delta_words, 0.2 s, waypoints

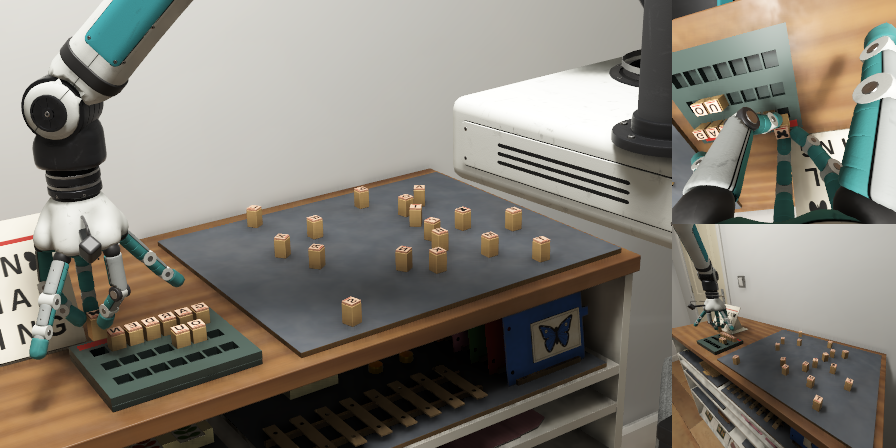R -306 525 1092, 0 100 0, -82 0 57, 17, tips 0 -17 147, 110 -35 132, 10 13 147, -9 13 147, -107 -35 135. Base. Camera 1444, -2 36 93, 100 4 0

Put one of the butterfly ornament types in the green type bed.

R left 1 down 12 away 1 tipaway 0 close 3t500502500i501500500m500500500r501498499l496499496 B500500500
